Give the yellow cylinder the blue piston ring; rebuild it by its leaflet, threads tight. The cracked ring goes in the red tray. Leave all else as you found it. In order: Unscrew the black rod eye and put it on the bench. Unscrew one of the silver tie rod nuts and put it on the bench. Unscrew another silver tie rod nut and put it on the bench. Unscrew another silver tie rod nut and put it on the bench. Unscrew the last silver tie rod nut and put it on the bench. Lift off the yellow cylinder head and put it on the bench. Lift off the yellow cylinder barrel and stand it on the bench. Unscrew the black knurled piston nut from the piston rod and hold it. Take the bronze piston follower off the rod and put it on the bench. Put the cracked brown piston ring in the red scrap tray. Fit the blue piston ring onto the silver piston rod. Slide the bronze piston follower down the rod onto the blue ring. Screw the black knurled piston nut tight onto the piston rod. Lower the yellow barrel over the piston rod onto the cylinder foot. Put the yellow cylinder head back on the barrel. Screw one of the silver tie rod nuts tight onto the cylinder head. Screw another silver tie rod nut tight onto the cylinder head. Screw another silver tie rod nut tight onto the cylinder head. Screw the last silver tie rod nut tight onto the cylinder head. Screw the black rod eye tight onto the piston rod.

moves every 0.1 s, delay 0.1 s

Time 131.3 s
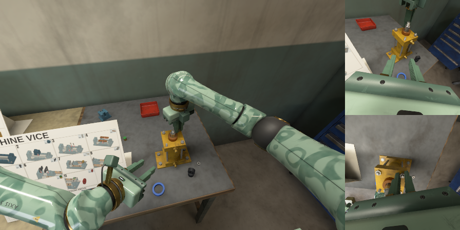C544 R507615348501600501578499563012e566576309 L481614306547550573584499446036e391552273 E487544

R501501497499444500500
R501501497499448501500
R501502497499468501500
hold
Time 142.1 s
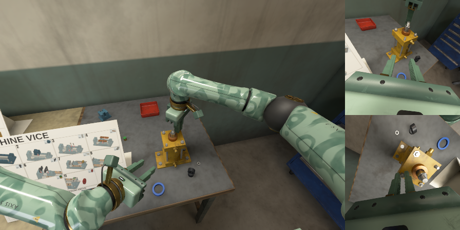C544 R507615348500600500464500407012e571563314 L481614306547550573584499446036e391552273 E487544

R501500498499444500500
R501500498499444500504
R501500498499444501500
R501500498499443501500
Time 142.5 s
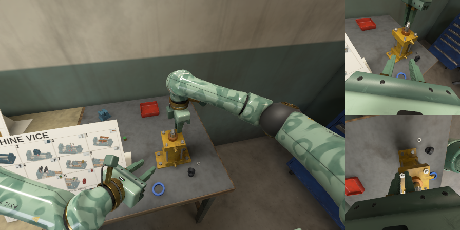C544 R507615348500600500538499407012e570567313 L481613306547550573584499446036e391552273 E487544

R501500498500443500500
R501500498500444500500e496512495
R501501498500444501500
R501501498500444501500
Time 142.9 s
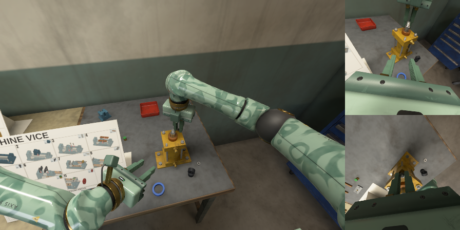C544 R507615348501600500595499470012e568571311 L481614306547550573584499446036e391552273 E487544

R501501498499444500500
R501501498499444500500
R501501498499444501500e496512494
R501501498499443501500
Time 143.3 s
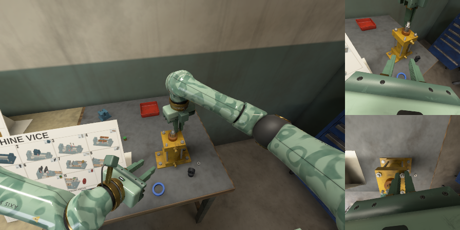C544 R507614348501600501578499563012e566576309 L481614306547550573584499446036e391552273 E487544

R500501498500444501500
R500501498500443501500
R500501497499447500500e494511494
R500501497499467500500
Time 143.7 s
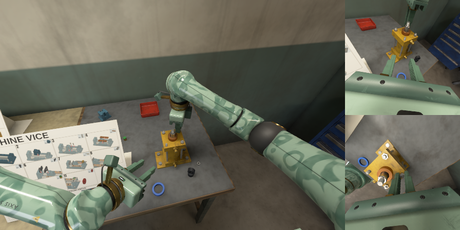C544 R507614348500600502506498600012e564580307 L481614306547550573584499446036e391552273 E487544

hold
hold
hold
R500501497499500500510
R500501497499500500509
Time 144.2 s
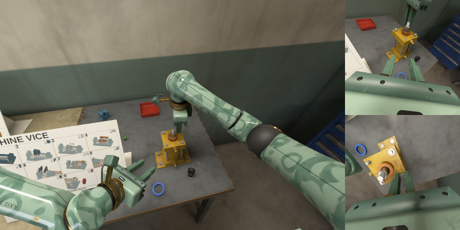C544 R507614348500600502496498600012e563581306 L481614306547550573584499446036e391552273 E487544

hold
hold
R501500500500504500500
R500500500500524500500
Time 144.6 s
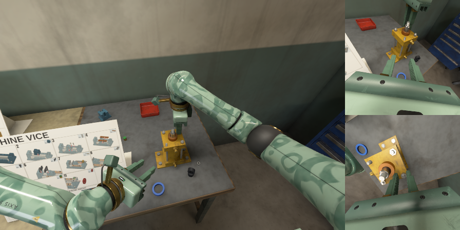C544 R507615347500600501496499600021e563581307 L481614306547550573584499446036e391552273 E487544

R500499500500546499500
R500499500500555499500
R501499500501557499500e505492504
R501499500501557499500
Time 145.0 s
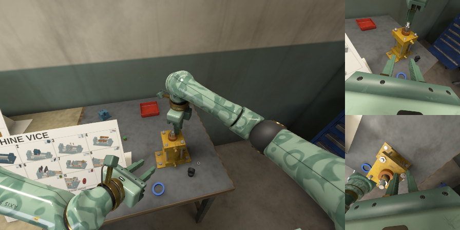C544 R507615347501600501551499586021e565578308 L481614306547550573584499446036e391552273 E487544

R500499500500556500500
R500499500500556500500
R500499499500556499500
R500499499500556499500e503492503
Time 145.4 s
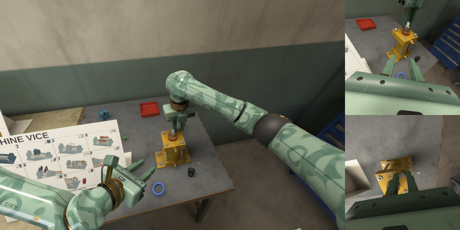C544 R507615347501600500600499505021e568572311 L481614306547550573584499446036e391552273 E487544

R501499500500557500500
R500499500500557500500
R500499500500556499500
R500499500500556499500
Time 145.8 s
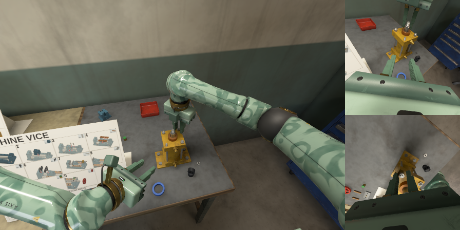C544 R507615347500600500575500434021e569569312 L481614306547550573584499446036e391552273 E487544

R500499500500556500500e502494502
R500500499500556500500
R500500499500556499500
R500499500500556499500
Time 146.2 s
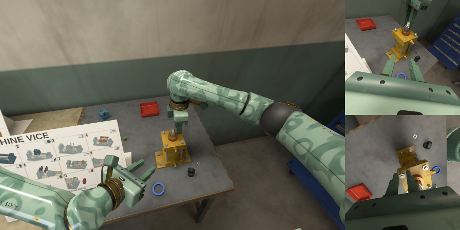C544 R507615347500600499488499401021e570565313 L481614306547550573584499446036e391552273 E487544

R500499500500557500500
R500499500500557500500
R500499500500556500500
R500499500500557500500
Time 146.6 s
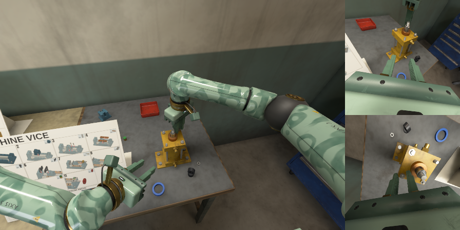C544 R507615347499600500423499437021e571561314 L481614306547550573584499446036e391552273 E487544

R500499500500556500500e501494502
R500499500500557500500
R500499500500552500486
R500499499500531500500
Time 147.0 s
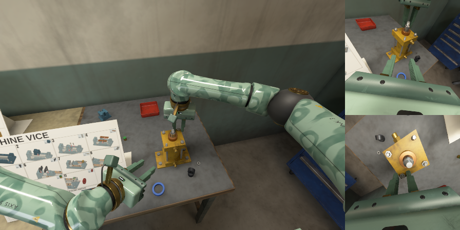C544 R507615348499600500402499520021e572557315 L481614306547550573584499446036e391552273 E487544

R500499499500511500500
hold
R500499499500496500500
R500499499500475500500
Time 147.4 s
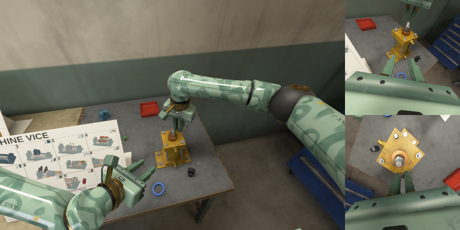C544 R507615347499600501411499546012e572556315 L481614306547550573584499446036e391552273 E487544

R500499499500454500500
R500499499500445500500
R500499498500444500500
R500500498500444500500
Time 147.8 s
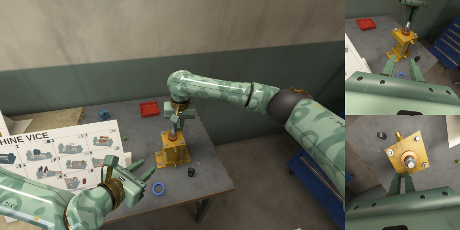C544 R507615347499600500401499489012e572558315 L481614306547550573584499446036e391552273 E487544

R500500498500444500500
R501500498499444500500e497512497
R501500498499443500500
R501500498500443501500
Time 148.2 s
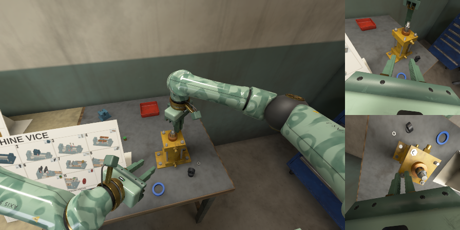C544 R507614347499600500444499417012e571563314 L481614306547550573584499446036e391552273 E487544

R501500498500443501500
R501500498499443500500
R501500498500444500500
R501500498500445500500
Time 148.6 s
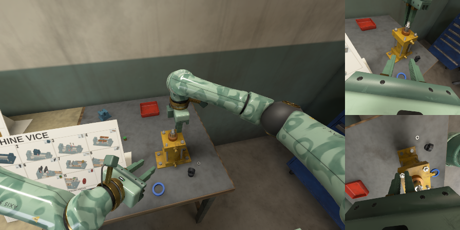C544 R507614347500600499528499404012e570566313 L481613306547550573584499446036e391552273 E487544

R501500498500443500500e496512495
R501500498499443500500
R501500498499443501500
R501500498500443501500
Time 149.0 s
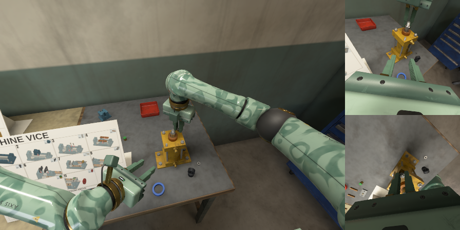C544 R507614348501600500591499459012e568571311 L481614306547550573584499446036e391552273 E487544

R501500498500443501500
R501501498499443500500e495512495
R501501498499444500500
R500501498499444501500
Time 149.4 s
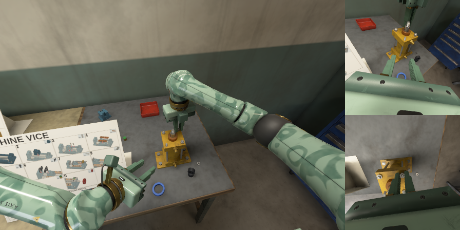C544 R507614348501600501590499544012e566575309 L481614306547550573584499446036e391552273 E487544

R500501498500444501500
R500501498500443501500e495512493
R500501497499448501500
R500501497499468500500
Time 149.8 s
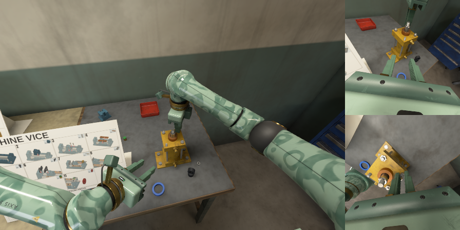C544 R507614348500600502524498597012e564579307 L481614306547550573584499446036e391552273 E487544

R500501497499488500500
hold
hold
R500501497499501500510
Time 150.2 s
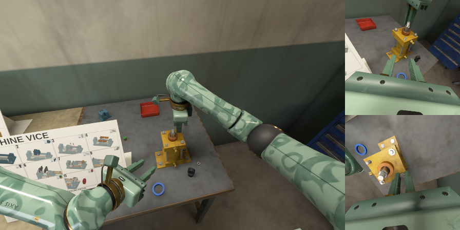C544 R507614348500600502495498600012e563581307 L481614306547550573584499446036e391552273 E487544

R500501497499501500509
hold
hold
R500500500500504500500
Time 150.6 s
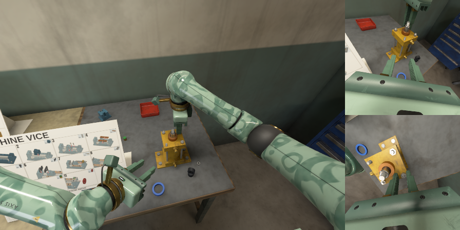C544 R507614347500600501496499600021e563581307 L481614306547550573584499446036e391552274 E487544

R500499500500524500500
R501499500500546499500e504493504
R501499500500555499500
R500499500500556499500
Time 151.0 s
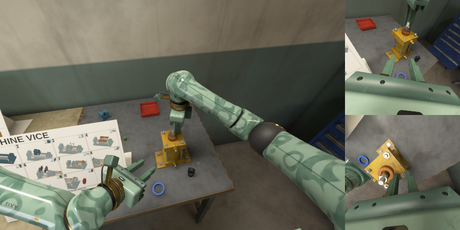C544 R507614348500600501532499595021e564579308 L481614306547550573584499446036e391552273 E487544

R500499500500556499500
R500499500501557499500e504492504
R501499500501556500500
R500499499500556500500
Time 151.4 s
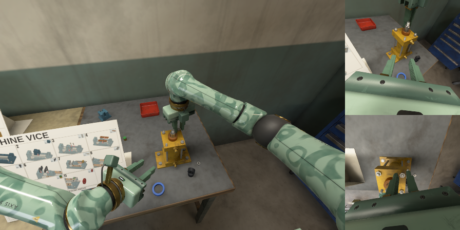C544 R507614348501600501593499537021e566574310 L481614306547550573584499446036e391552273 E487544

R500499499500556500500
R500499500500557499500
R500499500500557499500e502492503
R500499500500556500500
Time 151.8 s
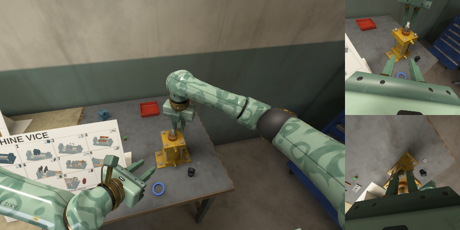C544 R507614347501600500588499452021e569570312 L481613306547550573584499446036e391552273 E487544

R500500499500556500500
R500499500500557499500
R500499500500556499500
R500499500500556500500
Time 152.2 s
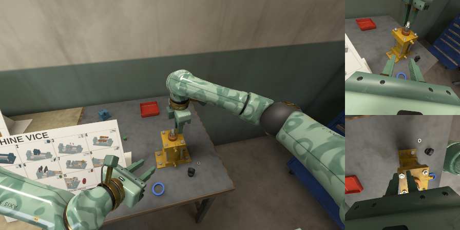C544 R507614347500600500520499402021e570566313 L481613306547550573584499446036e391552273 E487544

R500499499500556500500e503494501
R500499500500557500500
R500500500500556500500
R501500500500556500500
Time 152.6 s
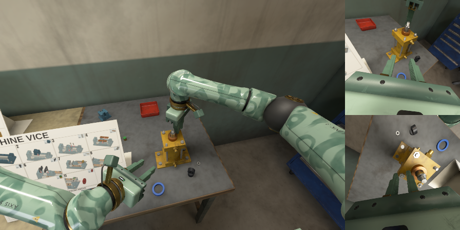C544 R507614347499600500429499429021e571561314 L481614306547550573584499446036e391552273 E487544

R500499500500556500500
R500498500500557500500
R500499500500556500500
R500499500500553500486
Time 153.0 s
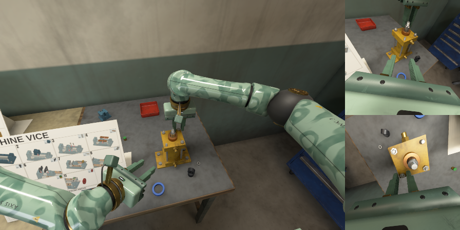C544 R507615347499600501400499497021e572558315 L481614306547550573584499446036e391552273 E487544

R500499499500533500500
hold
hold
hold
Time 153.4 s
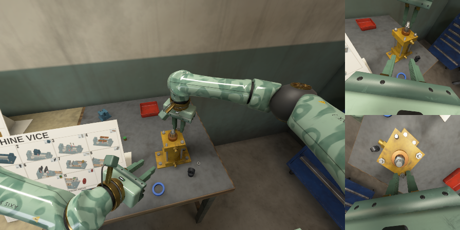C544 R507614347499600501411499546021e572555316 L481614306547550573584499446036e391552273 E487544

R500500500500500500500
hold
hold
R500500500500496500500
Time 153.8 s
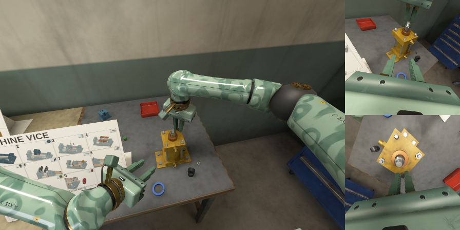C544 R507614347499600501411498546012e572555316 L481614306547550573584499446036e391552274 E487544

R500500500500476500504
R500500499500454500500e499511498
R500500499500446500500
R500500499500444500500
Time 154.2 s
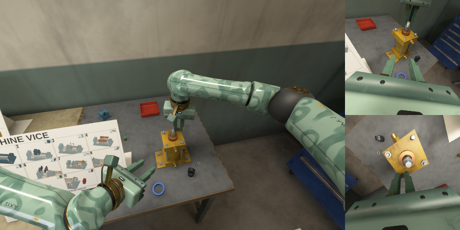C544 R507614347499600501400499500012e572557315 L481614306547550573584499446036e391552273 E487544

R500500499500444500500
R500500499499443500500
R500500499499443501500
R500500499500444501500
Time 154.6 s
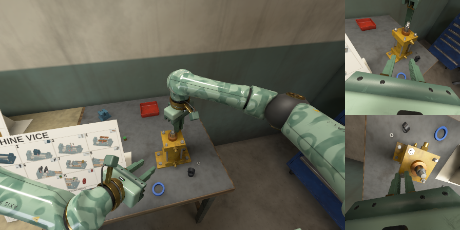C544 R507614347500600500436499424012e571561314 L481613306547550573584499446036e391552273 E487544

R500500498500444501500e497511497
R500500498500443500500
R500500498500444500500
R500501498499443500500
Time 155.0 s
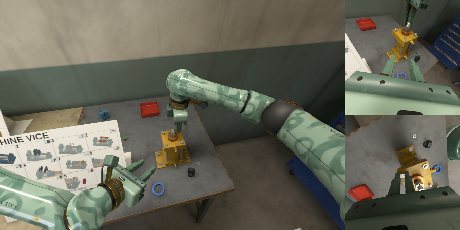C544 R507614347500600500517500401012e570565313 L481614306547550573584499446036e391552273 E487544

R500501498499443501500e496512496
R500501498499444501500
R501501498500444500500
R501501498500443500500
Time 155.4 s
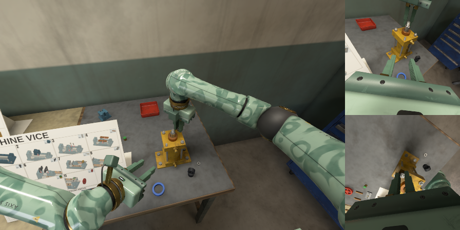C544 R507614348501600500586499449012e568569312 L481614306547550573584499446036e391552273 E487544

R501501497499443500500e496512495
R501501497499444501500
R501501497499444501500
R501501497499443500500
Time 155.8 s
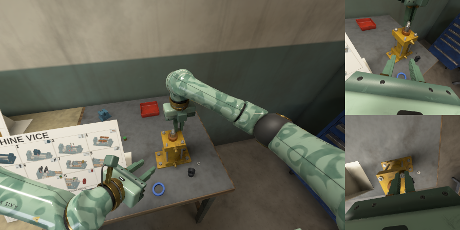C544 R507614348500600501594499533012e567574310 L481614306547550573584499446036e391552273 E487544

R501501497499443500500
R501501497499444501500e494513493
R501501497499443501500
R501501497500447500500
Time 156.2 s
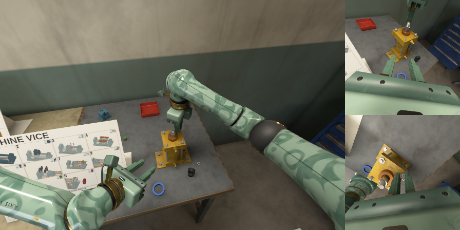C544 R507614348500600502534499594012e565578308 L481614306547550573584499446036e391552273 E487544

R501502497500468500500
hold
R501502497499498500500
hold
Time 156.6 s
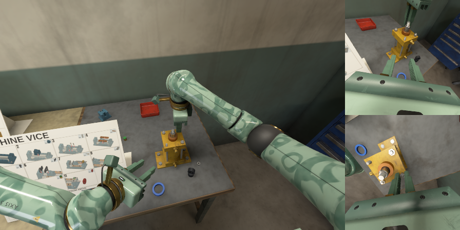C544 R507614348500600502495498600012e564581307 L481614306547550573584499446036e391552273 E487544

hold
R501502497499501500510
R501502497499501500509
hold
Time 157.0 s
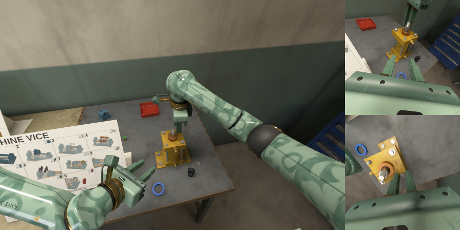C544 R507614348499600502495498600022e564581307 L481614306547550573584499446036e391552273 E487544

hold
R500499500500504499500
R500499500500524499500
R500499500500546500500
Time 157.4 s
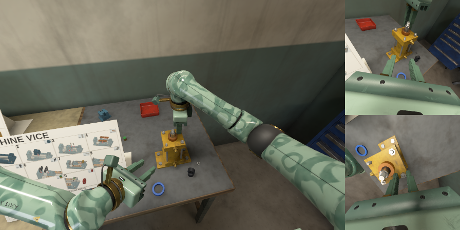C544 R507614347500600501503499600021e564581307 L481614306547550573584499446036e391552273 E487544

R500499500500555500500e504492505
R500499500500557499500
R500499500500556499500
R501499500500557499500
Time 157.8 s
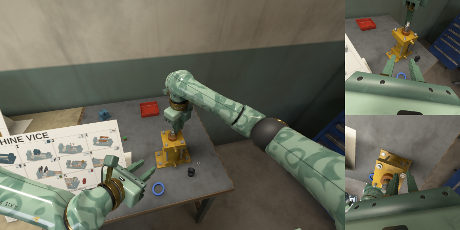C544 R507614347501600501576499565021e565576309 L481614306547550573584499446036e391552273 E487544

R501499499500556500500e504493503
R500499499501556500500
R500500499500556499500
R500499500500557499500
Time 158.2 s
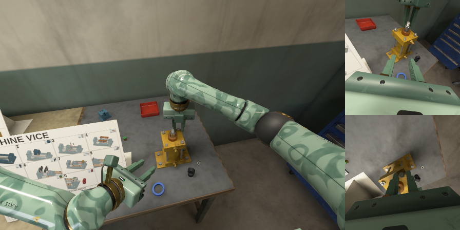C544 R507614347501600500596499473021e568571311 L481614306547550573584499446036e391552273 E487544

R500499500500557500500
R500499500500556500500
R500499500500556499500e502493503
R500499500500556499500
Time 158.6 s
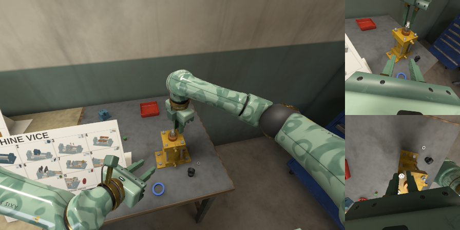C544 R507614347500600500540499409021e569567313 L481614306547550573584499446036e391552274 E487544

R500499500500556500500
R500498500500557500500
R500499499500557500500
R500499500500557500500
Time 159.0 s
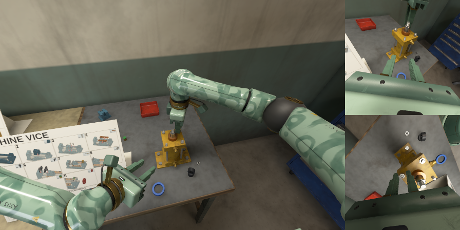C544 R507614347499600499467499406021e571563314 L481613306547550573584499446036e391552273 E487544

R500499500500557500500
R500500500500556500500e501494501
R500499500500556500500
R500500499500556500500
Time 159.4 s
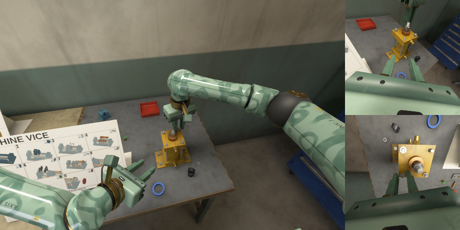C544 R507614347499600500406499465021e572560315 L481614306547550573584499446036e391552273 E487544

R499499500500556500500
R499499500500552500486
R500499499500532500500
R501499499500511500500
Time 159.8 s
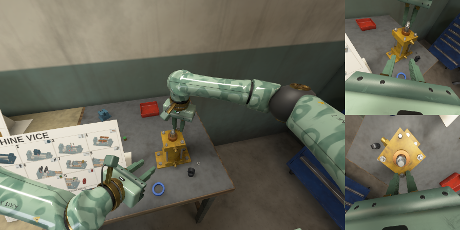C544 R507614347499600501411499545012e572555316 L481614306547550573584499446036e391552273 E487544

hold
R500499500500495500500
R500499499500475500500
R500499499500454500500
